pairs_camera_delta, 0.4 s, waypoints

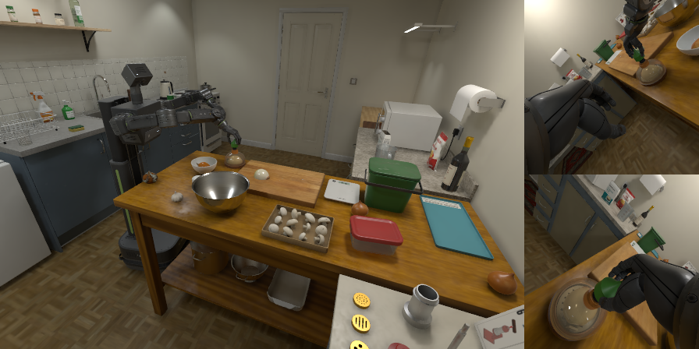R -174 -199 1571, 6 89 45, 99 2 -16, 39, tips 12 19 104, 18 72 107, 3 68 106, -11 68 102, -23 69 92. L -304 -387 1777, 14 93 34, -82 -9 57, 36, tips 13 -15 105, 18 -63 105, 4 -63 105, -11 -64 102, -23 -66 92. Base. Camera 693, 3 -89 -46

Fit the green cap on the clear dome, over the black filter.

R: position x=-1 y=+17 z=+8 rotation rx=+0.0 ry=+0.0 rz=-0.1 grip=-14 thumb thumb_x=-1 thumb_y=+12 thumb_z=-3 index index_x=+0 index_y=+0 index_z=+0 middle middle_x=+1 middle_y=-14 middle_z=-3 ring ring_x=+0 ring_y=+0 ring_z=+0 | L: position x=+0 y=+0 z=-1 rotation rx=+0.2 ry=+0.0 rz=+0.0 grip=+1 thumb thumb_x=+0 thumb_y=+1 thumb_z=+0 index index_x=+0 index_y=+0 index_z=+0 middle middle_x=+0 middle_y=+1 middle_z=+0 ring ring_x=+0 ring_y=+0 ring_z=+0 little little_x=+0 little_y=+0 little_z=+0
